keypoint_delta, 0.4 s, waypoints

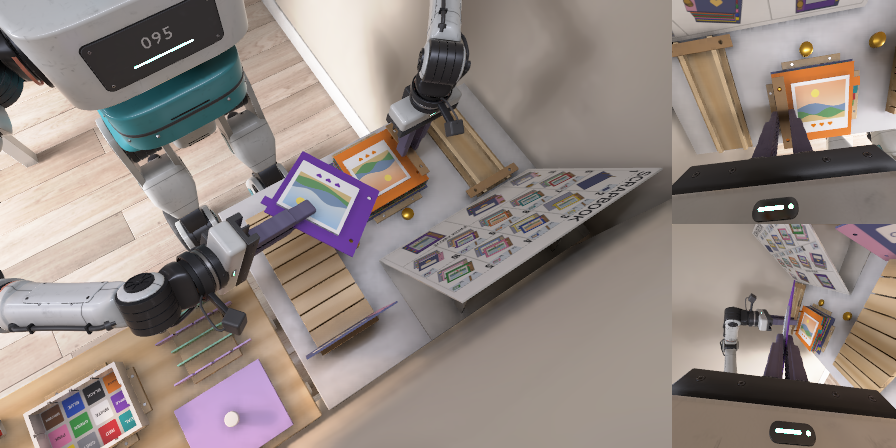R -24 613 233, 70 36 61, -27 93 -24, 5. L 186 780 451, 0 100 0, -85 0 -52, 19. Base. Camera 859, 4 94 33, 100 -4 0

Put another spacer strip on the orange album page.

R501500499498505500500495502 L500505501509499504492499494 B500500500
